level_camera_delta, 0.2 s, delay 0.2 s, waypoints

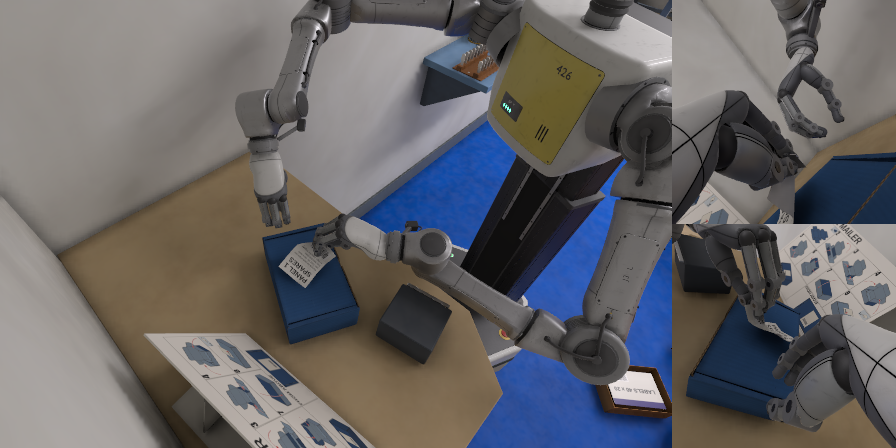R -97 669 586, 7 100 2, 13 1 -99, 24, tips 15 31 134, 25 70 135, 7 71 135, -11 71 132. L -6 669 502, -74 66 11, 64 75 -16, 0, tips 18 -48 134, 24 -57 136, 6 -50 133, -11 -50 130. Base. Camera 814, 3 77 64, 100 -4 0

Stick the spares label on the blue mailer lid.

R500500501500500501501t500500500i500500500m500500500r500500500 L492470494491527494500t500483493i498518492m500501499r500499501 B500500500
